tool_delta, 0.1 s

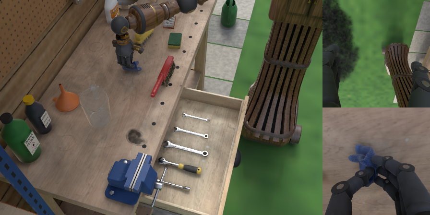R -206 1110 1157, 3 100 6, -36 7 -93, 5, tips 0 -14 145, 23 2 146, 0 9 148, -23 1 146. L 860 896 853, 0 100 0, -95 0 32, 126, tips 0 76 145, 23 -74 147, 0 -74 147, -23 -74 147. Camera 1350, -4 78 62, 100 5 0

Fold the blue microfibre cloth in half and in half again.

R499492494499500500495t500507496i500500500m500493498r500497499 L500500500500500500500
